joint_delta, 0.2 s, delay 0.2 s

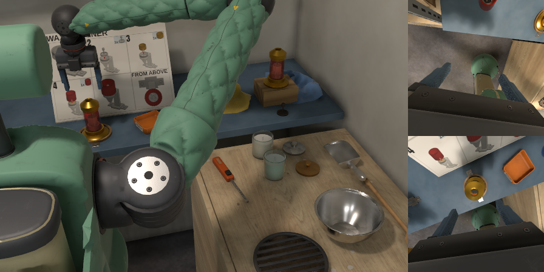R joints 119 34 -105 117 -74 80 -98, 650 -33 197, 9 0 -100, -6 -100 0, 87. L joints 131 67 -98 136 123 -100 70, 458 280 301, 0 0 -100, 0 -100 0, 110. Torso joints 605. Base. Camera -597 -292 829, 82 -7 -56, -10 -99 -4

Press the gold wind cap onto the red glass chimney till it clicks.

R510503510509515509507500 L500499500499500500499500
